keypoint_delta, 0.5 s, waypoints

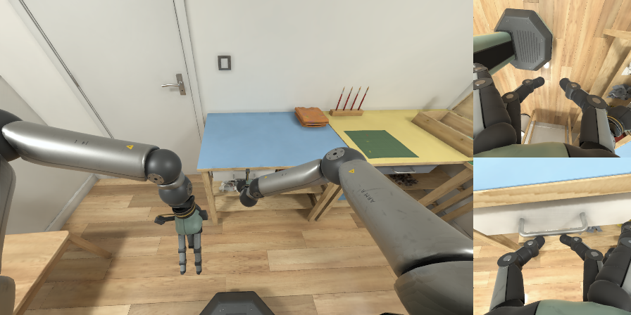R 44 699 545, -3 58 81, 100 1 3, 24, tips 0 -22 145, 23 102 129, 0 20 147, -23 99 132. L -128 554 203, 9 99 -11, -2 11 99, 24, tips 0 22 145, 23 -100 131, 0 -20 147, -23 -102 129. Base. Camera 1409, 0 69 73, 100 0 0

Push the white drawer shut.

R499500510498500500507500500t500500500i500500500m500500500r500504496 L500500500500500496500500505t500500500i500497497m500500500r500500500 B500500500
